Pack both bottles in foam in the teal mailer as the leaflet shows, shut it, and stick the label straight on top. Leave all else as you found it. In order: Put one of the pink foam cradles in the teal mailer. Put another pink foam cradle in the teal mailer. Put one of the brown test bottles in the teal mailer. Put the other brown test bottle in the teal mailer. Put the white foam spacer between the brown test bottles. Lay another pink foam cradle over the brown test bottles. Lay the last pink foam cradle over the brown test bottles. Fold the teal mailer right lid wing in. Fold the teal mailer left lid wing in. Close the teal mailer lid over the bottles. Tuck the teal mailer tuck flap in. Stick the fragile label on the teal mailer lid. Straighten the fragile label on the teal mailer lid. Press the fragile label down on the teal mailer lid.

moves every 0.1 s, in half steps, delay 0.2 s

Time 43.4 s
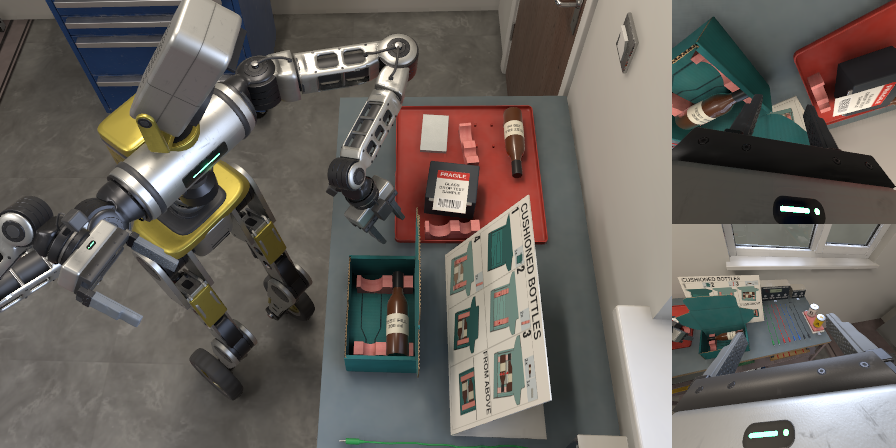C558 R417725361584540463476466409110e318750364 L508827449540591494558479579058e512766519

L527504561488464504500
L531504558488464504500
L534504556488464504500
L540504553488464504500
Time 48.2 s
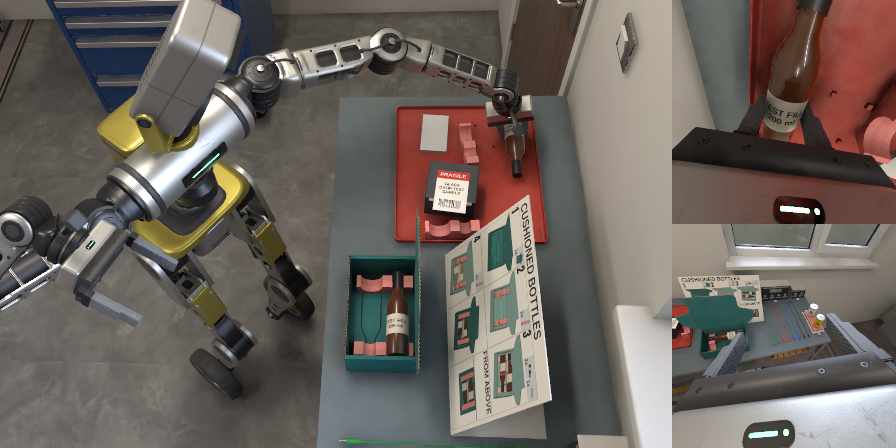C558 R416725361584540463476466409110e318750364 L590853529527596511404526507047e507776532

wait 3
L500474500
L500444500
L500424500
L496422499
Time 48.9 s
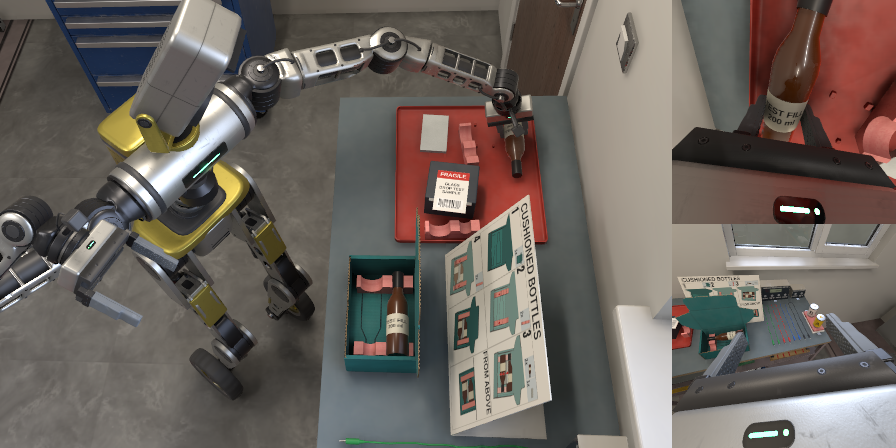C558 R417725361584540463476466409110e318750364 L590848529526596511404526508047e507774534

L478430489
L456440476500500502500
L430458462
L412476452499500504500
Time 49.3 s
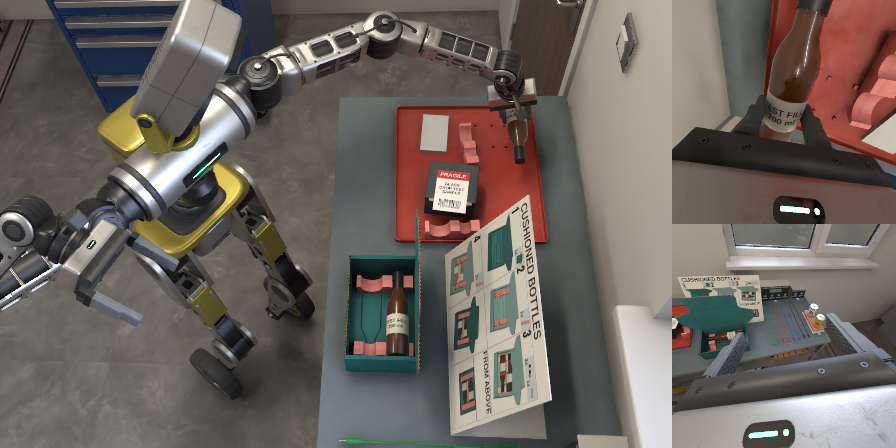C558 R417725361584540463476466409110e318750364 L585833527526596511404525508047e503768542

L404486449
L404488447499500504500
L402488447499498506500
L402488447
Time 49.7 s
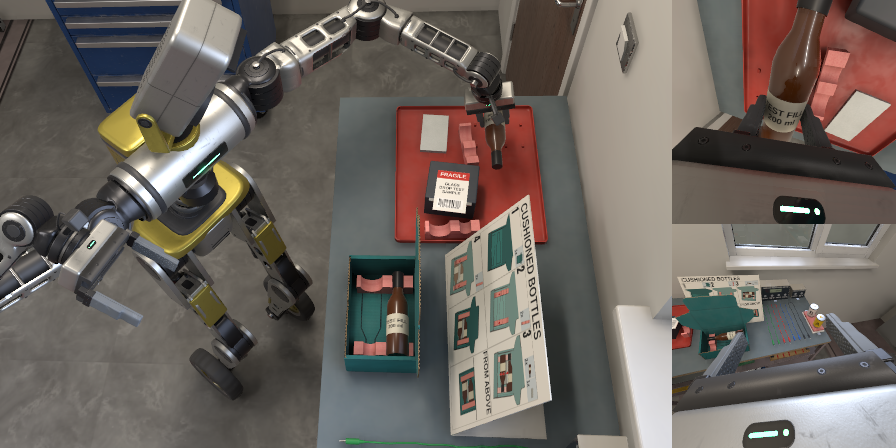C558 R417725361584540463476466409110e318750364 L566829517525596511403524508047e495767553

L404488447501500504500
L404488447501500504500
L402488447499500506500
L402488447499500506500
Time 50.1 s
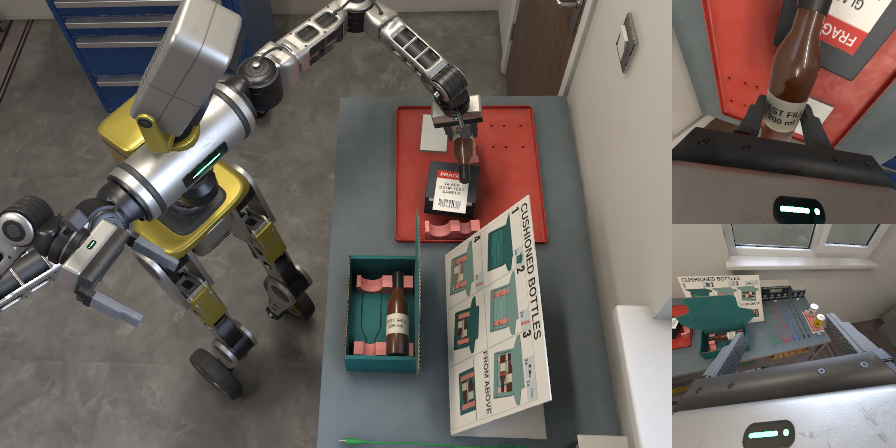C558 R417725361584540463476466409110e318750364 L548827507522597512403522507047e490766557

L402488447
L402488447501498504500
L402488447501498506500
L403488445499500506500
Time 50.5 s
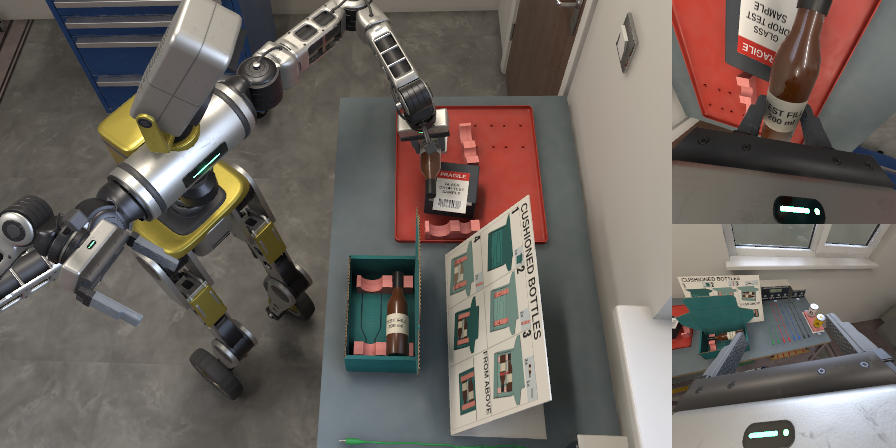C558 R417725361584540463476466409110e318750364 L527825496520597511402519507047e491766557

Re500500500 L407490441499500506500e538492458
L411494432
L428496419501500504500
L443502409501500506500
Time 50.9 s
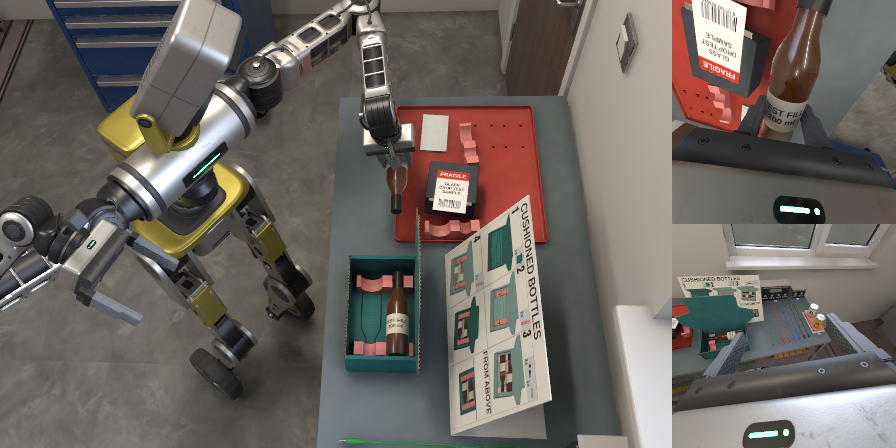C558 R417725361584540463476466409110e318750364 L508822484517598512401516506047e499765548

L463506398499500506500
L476510392499500506500e545496376
L487512393e533494380
L493510392498500502500
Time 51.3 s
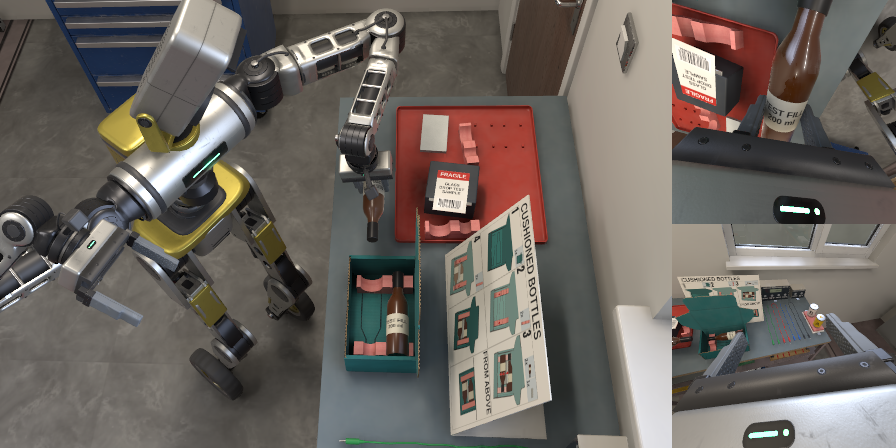C558 R417725361584540463476466409110e318750365 L497823464513598512401513506047e511765523

L495512392499500504500
L495514392499500504500
L495512392499500504500
L495510392
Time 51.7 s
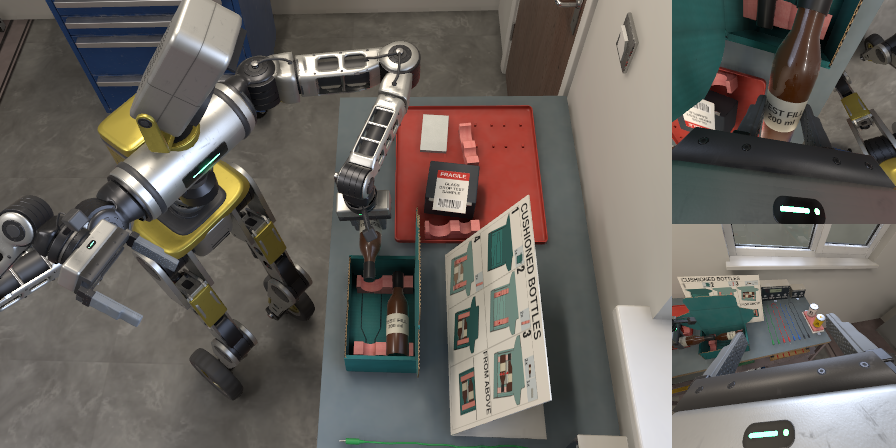C558 R417725361584540463476466409110e318750364 L495827439510599513401509506047e514765499

L495512392498500502500
L496510400498500502500
L497506436
hold
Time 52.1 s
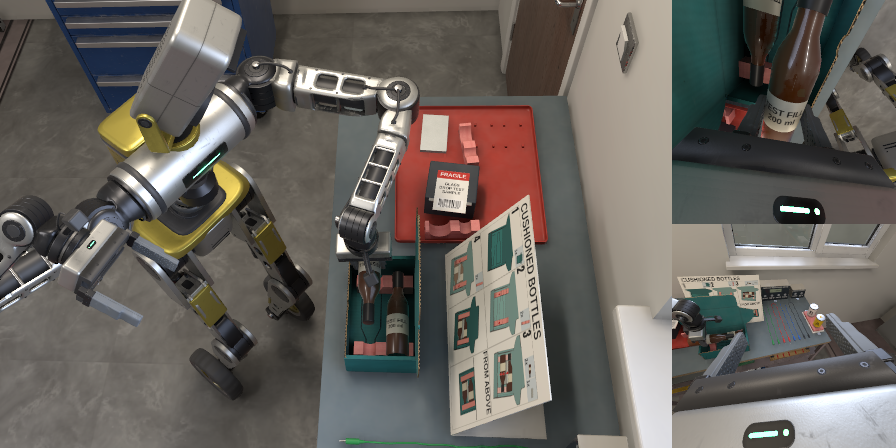C558 R417725361584540463476466409110e318750364 L494830416508599513400507505047e510768478

L502498500498500500500
hold
L500502500
L500524500498500500500
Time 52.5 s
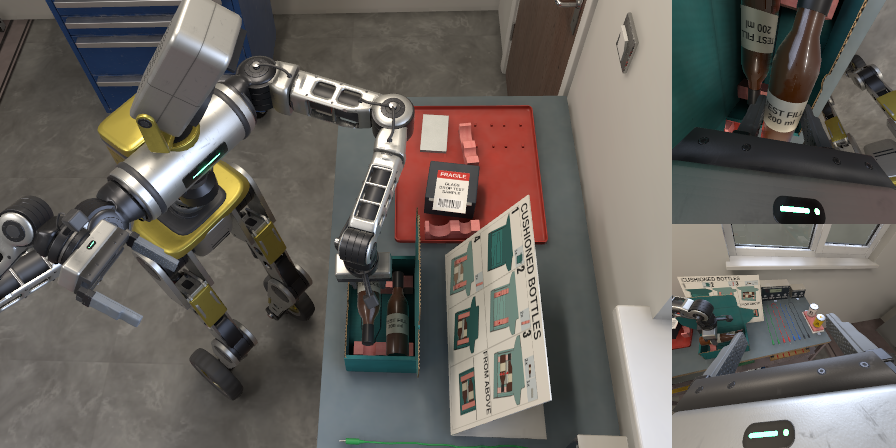C558 R417725361584540463476466409110e318750364 L494830413508599512400507505047e509768476

L502548502496500501500
L503560504
L500560502
L498550498
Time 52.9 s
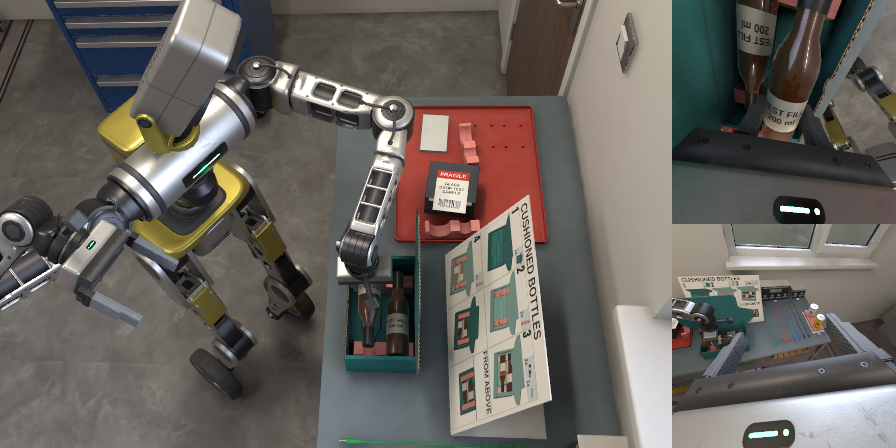C558 R417725361584540463476466409110e318750364 L494837413507599511400507505047e509773476

L500538498
L500528500
L500522500
hold
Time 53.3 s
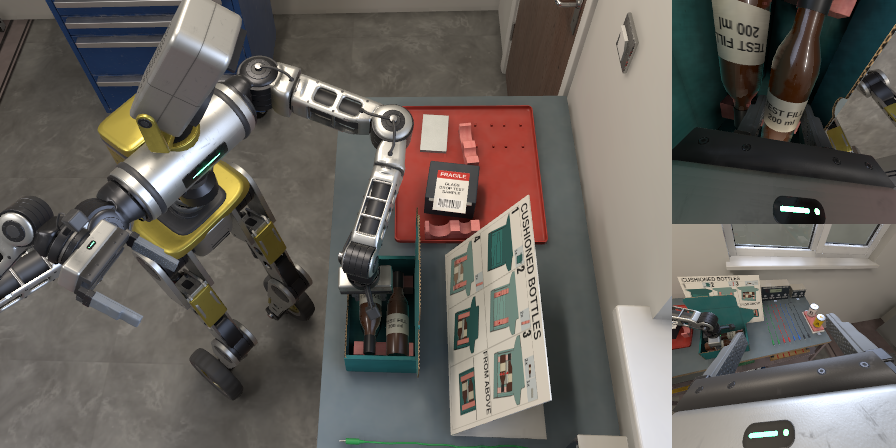C558 R417725361584540463476466409110e318750364 L494848413507599511400507505047e508778476

L500504500500500500510
L500500502500500500504
hold
L500500500
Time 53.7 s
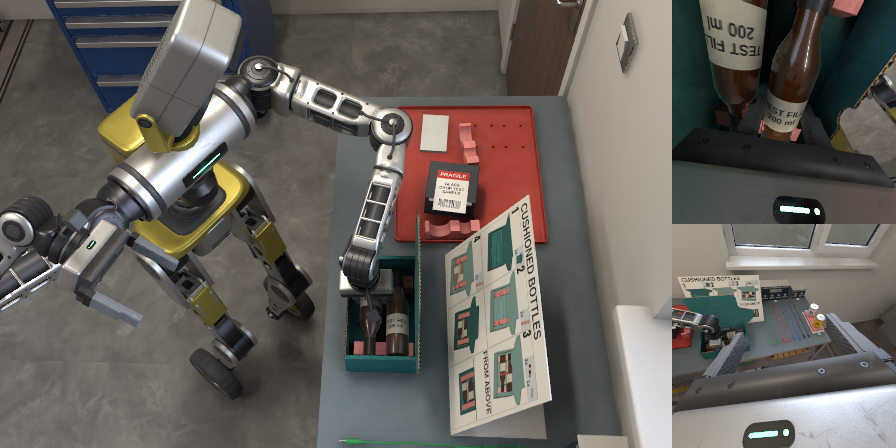C558 R417725361584540463476466409110e318750364 L494850413507599511400507505053e508778475

hold
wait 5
R499500496502502500500
R497500490506504497500
R496502484511508494500
